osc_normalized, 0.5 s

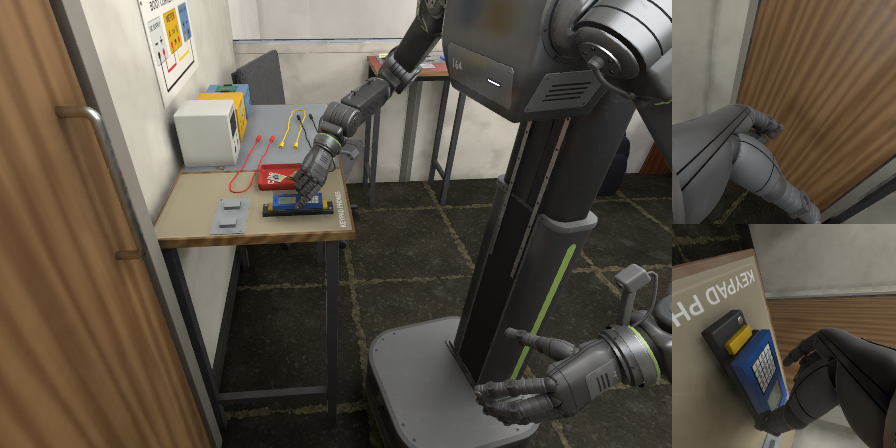R 408 -168 42, 63 -13 -76, 19 98 0, 40, tips 13 3 105, 13 75 105, 5 37 62, -8 34 55, -18 33 50. L 263 374 106, 52 -71 -48, -78 -62 7, 81, tips 13 10 103, 18 -89 104, 3 -90 105, -11 -90 102, -24 -88 86. Base. Camera 531 603 517, -21 -79 -58, -97 26 1

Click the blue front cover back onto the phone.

[-0.004, -0.003, 0.014, -0.001, 0.007, 0.008, 0.20, 0.000, 0.043, 0.000, -0.002, -0.055, 0.001, 0.000, 0.000, 0.000, 0.000, 0.000, 0.000, 0.000, 0.000, 0.000, 0.000, 0.000, 0.000, 0.000, 0.000, 0.000, -1.00, 0.000, 0.000, 0.000, 0.000, 0.000, 0.000, 0.000, 0.000, 0.000, 0.000, 0.000, 0.000, 0.000, 0.000, 0.000, 0.000, 0.000, 0.000]
